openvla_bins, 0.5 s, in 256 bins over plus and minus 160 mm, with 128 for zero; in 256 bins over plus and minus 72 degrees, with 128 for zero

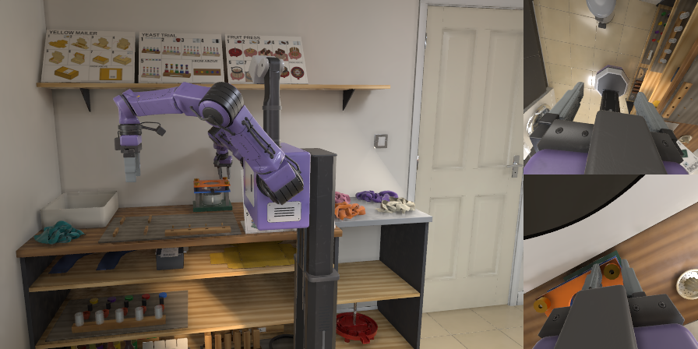R -210 10 2244, 5 87 50, 99 1 -12, 37. L -389 2 1193, 0 98 17, -18 -17 97, 94. Base. Camera 1417, 0 -98 -17

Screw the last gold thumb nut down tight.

128 128 128 128 93 122 102 128 128 128 128 128 128 255 128 128 128
